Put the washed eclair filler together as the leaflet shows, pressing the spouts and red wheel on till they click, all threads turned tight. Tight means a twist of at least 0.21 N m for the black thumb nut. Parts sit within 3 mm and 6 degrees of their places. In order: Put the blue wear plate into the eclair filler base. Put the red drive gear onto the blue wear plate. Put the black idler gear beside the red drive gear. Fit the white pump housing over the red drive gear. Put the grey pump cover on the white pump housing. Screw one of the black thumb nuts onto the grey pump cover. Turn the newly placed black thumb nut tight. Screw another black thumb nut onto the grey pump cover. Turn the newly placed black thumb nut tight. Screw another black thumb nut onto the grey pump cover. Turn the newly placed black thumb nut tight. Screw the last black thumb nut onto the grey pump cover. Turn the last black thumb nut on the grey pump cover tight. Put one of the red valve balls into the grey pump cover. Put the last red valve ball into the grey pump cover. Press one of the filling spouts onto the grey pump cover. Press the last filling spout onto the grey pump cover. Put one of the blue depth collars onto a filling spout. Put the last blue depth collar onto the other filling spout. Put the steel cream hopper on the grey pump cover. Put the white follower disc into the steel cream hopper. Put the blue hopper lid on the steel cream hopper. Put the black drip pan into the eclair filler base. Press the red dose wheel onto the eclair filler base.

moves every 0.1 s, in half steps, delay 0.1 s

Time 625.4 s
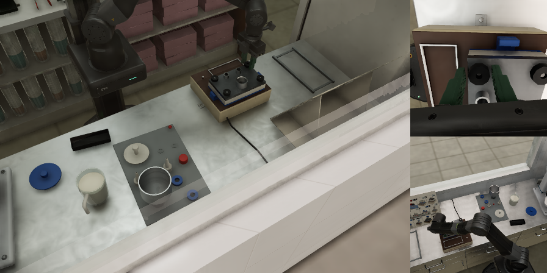C553 R548743528499600500569500428035e473634548

R498498500500384500500
R498500500500386500500
R498500500500386500500
R498498500500384500500
R498498502500384500500
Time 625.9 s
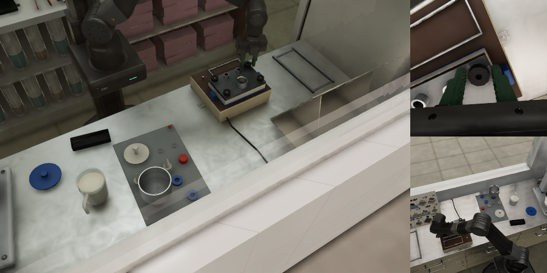C553 R548744528499600500596501528035e473635548

R496498502500386500500
R496498500502394500500
R498498500502432500500
R498498500500476500500
hold
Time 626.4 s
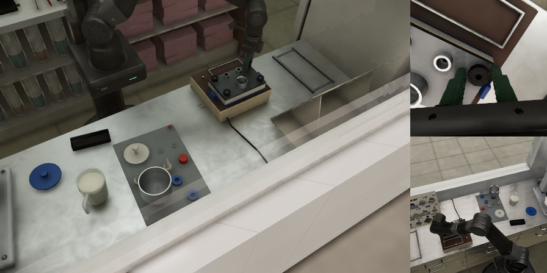C553 R548744528499600500543500590035e473635548

hold
R498498500
hold
R496498498
hold
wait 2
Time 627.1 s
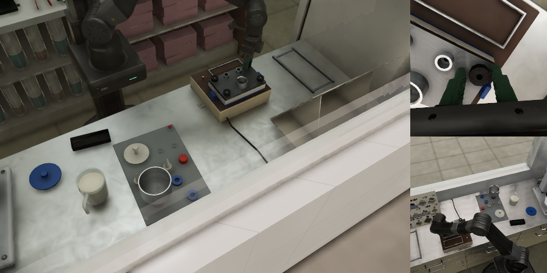C553 R548743528499600500543501590035e473634548

R498498500500500500465
hold
hold
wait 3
R496498500500526500500
R496498500500572500500
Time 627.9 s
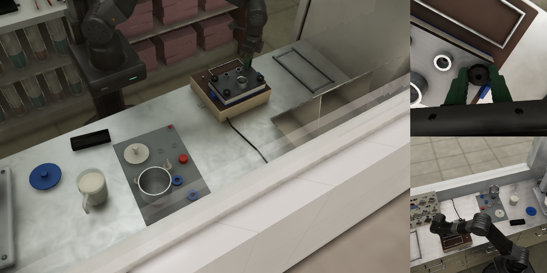C553 R548743528499600500543501590027e473635548

R496498500500604500500
R498498500500614500500
R496498500500614500500
R496498500500616500500
R496498500500616500500
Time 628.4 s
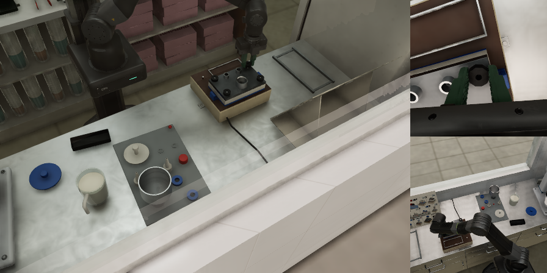C553 R548744528500600501597500524026e473634548

R496498500500616500500
R496498500500616500500
R496498500500616500500
R496498500500616500500
R496498500500616500500
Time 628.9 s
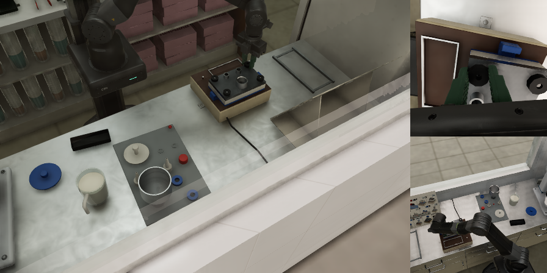C553 R549744528501600501566500425026e473634548

R496498502500616500500
R496498502500616500500
R496498502502616500500
R496498502502614500500
R496498502500614500500
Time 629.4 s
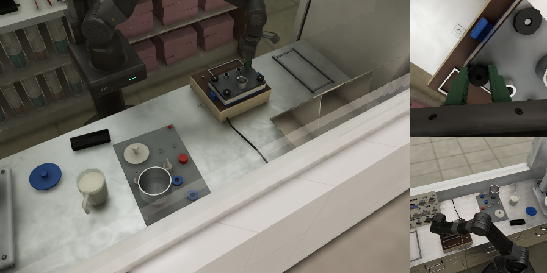C553 R549744528501600500464501407026e473634548

R498498502500616500500
R498498502500616500500
R498498502500616498500
R498498502500616498500
R498498500500614498500
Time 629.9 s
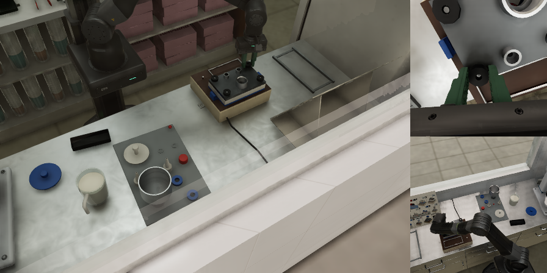C553 R548744527501600499401500488026e473634548

R498498500500614498500
R498498500500616498500
R498498500500616498500
R498498500500614498500
R498498500500588498500
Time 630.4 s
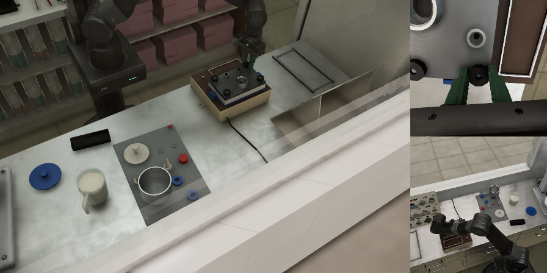C553 R548744528500600499443500582026e473635548

R498498500500544498500
hold
hold
R498498500500500500510
R498498500498500500509
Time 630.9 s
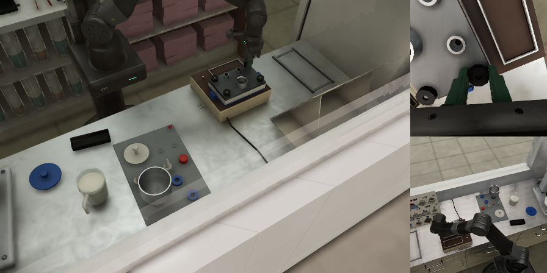C553 R548744528499600500481500598026e473635548

hold
hold
hold
hold
R498500500500492498500
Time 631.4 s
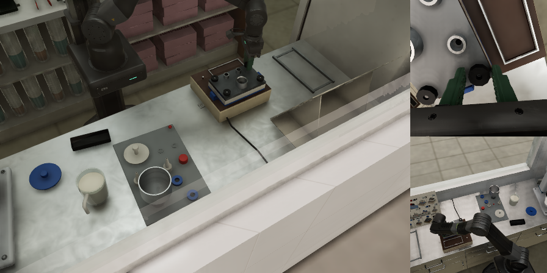C553 R548744528499600499481501598035e473635548

R498500500500452498500
R498498500500408500500
R500498500500388500500
R500498500500386500500
R498498500500384500500
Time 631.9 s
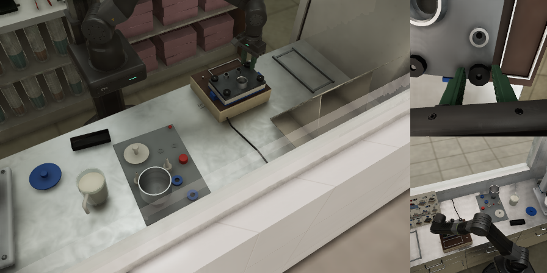C553 R548744527501600499423501564035e473634548

R498498502500384500500
R498498502500386500500
R498498502500386500500
R498498500500384500500
R498498500500384500500
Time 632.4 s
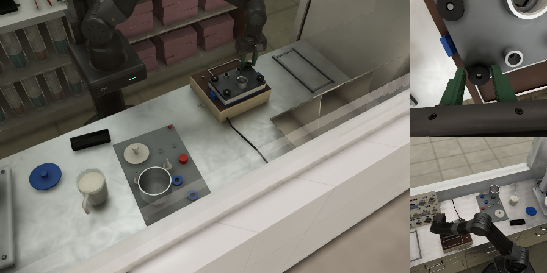C553 R549744528501600500404501472035e473634548

R498498502500386500500
R496498502498386500500
R496498500498384500500
R498498500500384500500
R498500500500386500500
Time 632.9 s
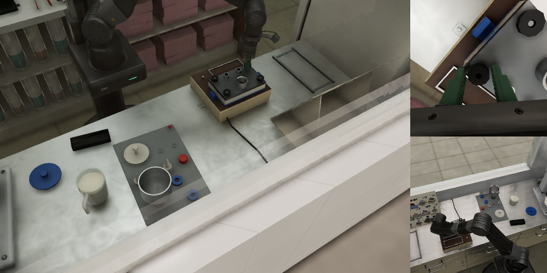C553 R548744528501600500491500400035e473634548

R496500502498386500500
R496498502498384500500
R498496500500384500500
R498498498500384500500
R498500500498386500500
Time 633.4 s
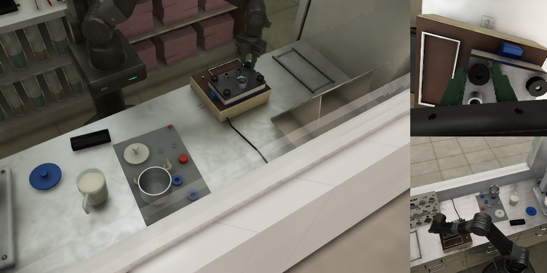C553 R548744528500600500578500437035e473634548

R498498502498386500500
R498498502500384500500
R496498500500384500500
R496498498500386500500
R498498500500386500500
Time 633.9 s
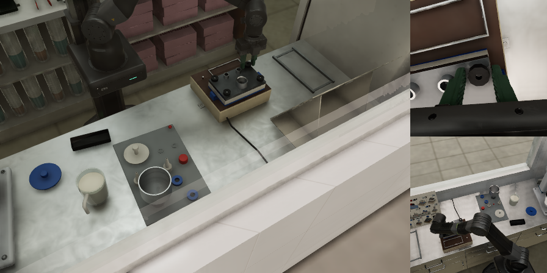C553 R548744528500600500587500549035e473634548

R498498500500392500500
R498498500500432498500
R498498500500476498500
hold
hold
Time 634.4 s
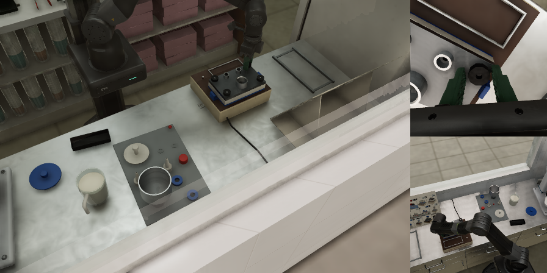C553 R548744528500600500542500591035e473634548

R498498502500502500465
hold
R498498500500500500500
hold
hold
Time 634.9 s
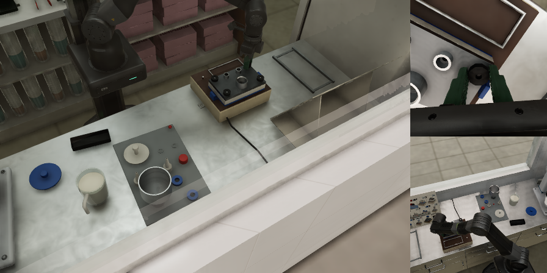C553 R548744528500600500542500591027e473634548

hold
R498498500500508500500
R498498500500548500500
R498498500500592500500
R496498500498612500500
R496498500498614500500
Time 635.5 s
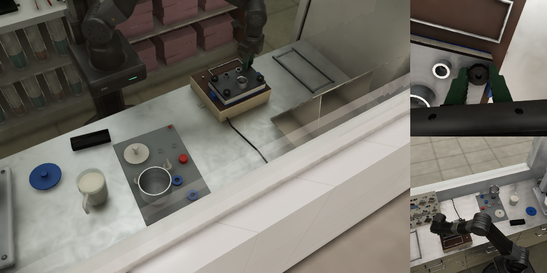C553 R548744528500600500571500570027e473634548

R496498500500614500500
R496498500500616500500
R496498500500616500500
R496498500500616500500
R496498500500616500500
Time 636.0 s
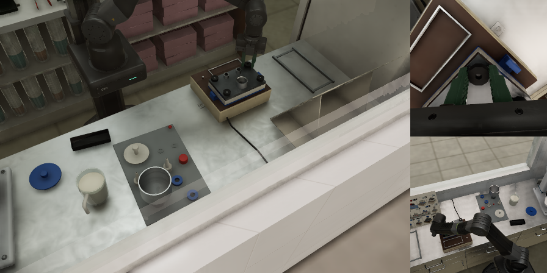C553 R548744528500600500595500470027e473634548

R496500500500616500500
R496500502500616500500
R496500502500616500500
R496500502500614500500
R496500502500614500500
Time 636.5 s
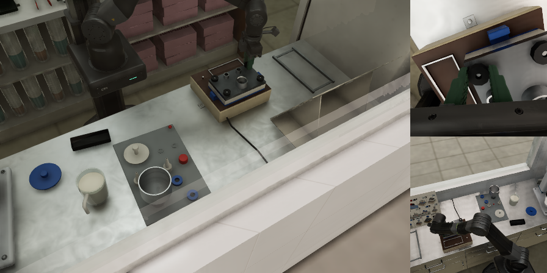C553 R548744528500600500528500404027e473635548

R496500502500616500500
R496500502500616500500
R498500502500616500500
R498500500500616500500
R498500500500616500500
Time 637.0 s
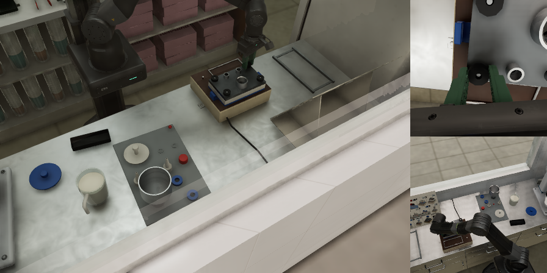C553 R548744528500600500421500439027e473635548

R498500500500616500500
R498500502500614500500
R498500502500614500500
R498500500500616500500
R498500500500616500500
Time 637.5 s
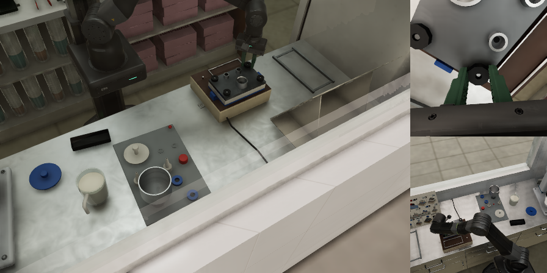C553 R548744528500600500405500531027e473635548

R496500500500616500500
R496500500500608500500
R496500500500568500500
hold
hold
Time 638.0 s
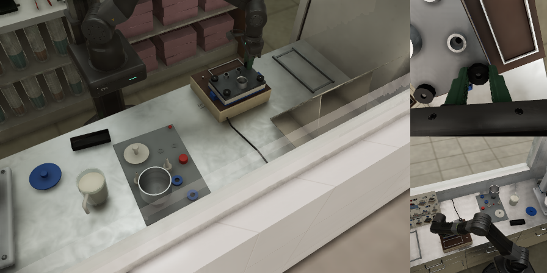C553 R548744528500600500478500597026e473635548

hold
R496498500500500500510
R496498500500500500509
hold
hold
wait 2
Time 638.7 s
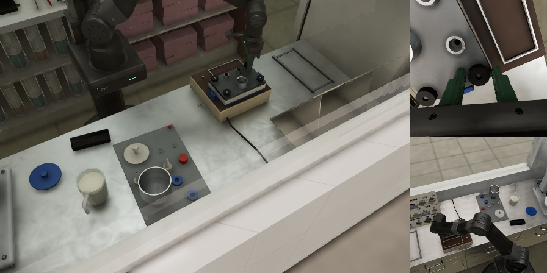C553 R548744528500600500482500598035e473635548

R498498502500474500500
R498500502500428500500
R498500500500396500500
R498498500500386500500
R498498500500384500500
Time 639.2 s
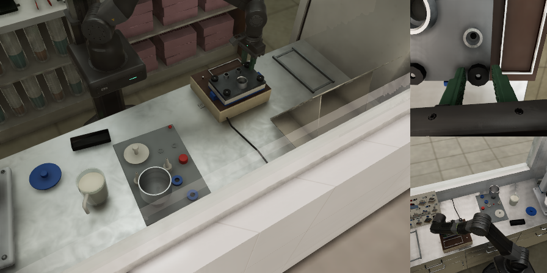C553 R548744528500600500432500573035e473635548

R498498502500384500500
R498498502500384500500
R498498500500384500500
R496498500500386500500
R496498500502386500500
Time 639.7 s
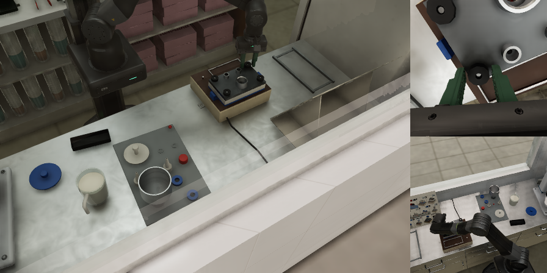C553 R548744528500600500404500473035e473635548

R498498500502384500500
R498498500500384500500
R498498500500386500500
R498498502500386500500
R498498500500384500500
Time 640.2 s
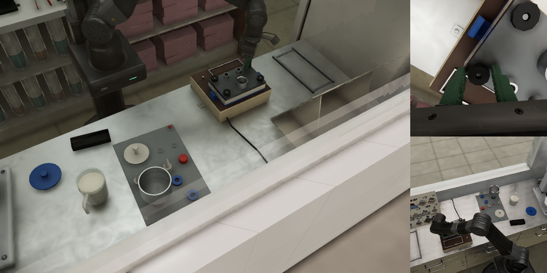C553 R548744528499600500479500402035e473635548

R496498500500384500500
R496498500500386500500
R498498500500386500500
R498498500500384500500
R498500500500384500500
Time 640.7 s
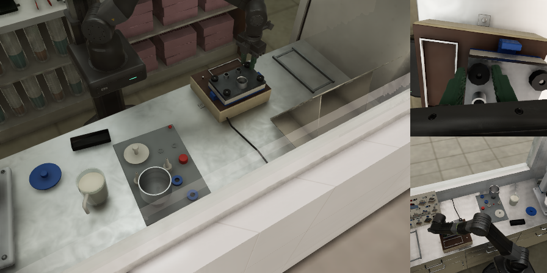C553 R548744528499600500577500436035e473635548

R498498502500386500500
R498498502500386500500
R498498500502384500500
R498498500502384500500
R498498500500386498500
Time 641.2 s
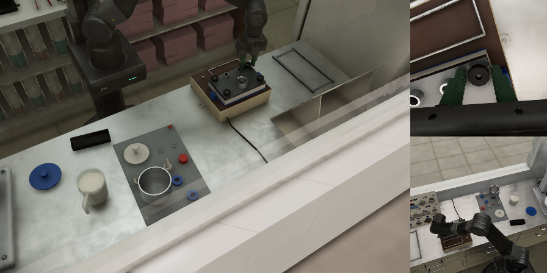C553 R548744528499600500592501538035e473635548

R496498500500386498500
R496498500500410500500
R498498500500456500500
hold
hold
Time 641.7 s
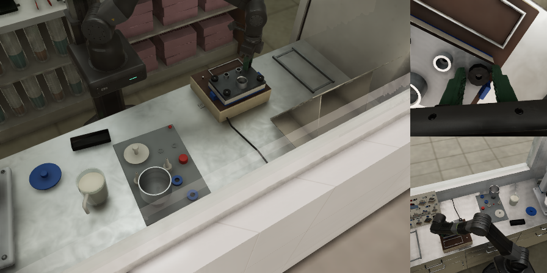C553 R548744528500600500543500590035e473635548

R498498502500500500465
hold
hold
hold
hold
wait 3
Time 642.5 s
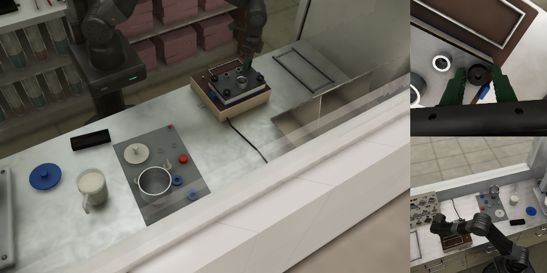C553 R548744528500600500543500590028e473635548

R498498500500508500500
R498500500500548500500
R498500500500592500500
R498500500500612500500
R498500500500614500500
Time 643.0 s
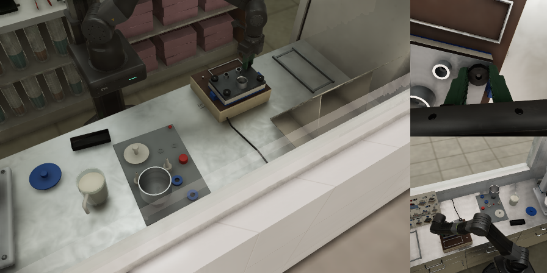C553 R548744528499600500572501570027e473635548

R498500500500616500500
R498500500500616500500
R498500500500614500500
R498500500500614500500
R498500500500616500500
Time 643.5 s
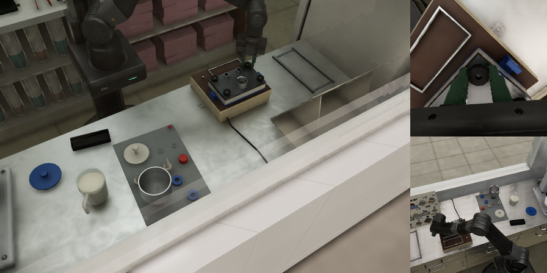C553 R548744528500600500595501469027e473635548

R496500500500616500500
R496500500500616500500
R496500500500614500500
R496500500500614500500
R496500500500616502500
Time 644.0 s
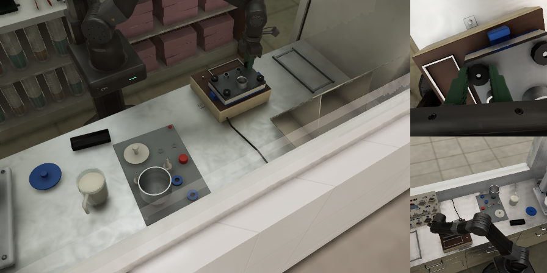C553 R548744528500600501527501404027e473635548

R496500500500616502500
R496500500500614500500
R496500500500614500500
R496500502500616500500
R496500502500616500500
